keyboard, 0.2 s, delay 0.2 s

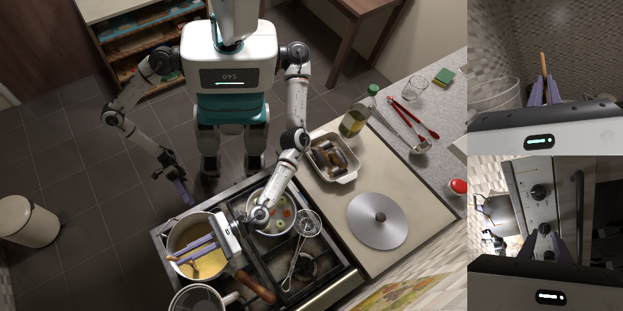R -203 1184 425, 50 0 -86, 25 96 15, 40. L -162 850 137, -89 -2 -46, -46 0 89, 11. Base. Camera 1978, -1 88 48, 100 1 0

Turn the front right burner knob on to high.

L> a7 r1 w29 e1 x11
